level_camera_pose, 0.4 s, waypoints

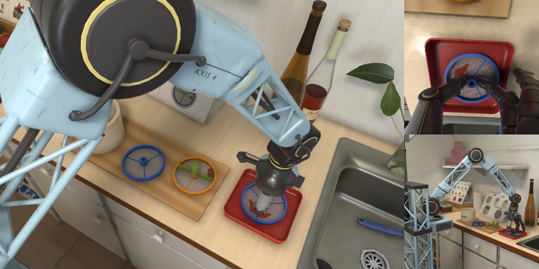R 206 740 402, 0 100 -1, 49 1 87, 21, tips 0 -23 176, 30 98 174, 0 21 178, -30 98 174. Camera 770, 3 76 65, 100 -4 0
R552685351500600499549501587021t500500500i500500500m500500500r500500500

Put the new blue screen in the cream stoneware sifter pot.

R547676352499600499548501588043t500489500i500521487m500511500r500521487
